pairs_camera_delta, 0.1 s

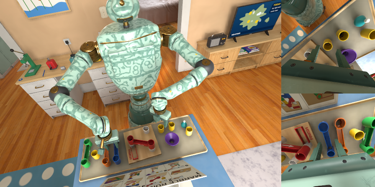R -154 291 759, 12 72 68, -97 22 -6, 41. L 121 175 829, 15 71 69, 77 36 -53, 54. Base. Camera 814, -13 -71 -69

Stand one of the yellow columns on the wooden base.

R: position x=+0 y=+0 z=+0 | L: position x=+1 y=+9 z=+7 rotation rx=-0.1 ry=-0.7 rz=+0.0 | base forward=+0 left=+0 turn_left=+0.0
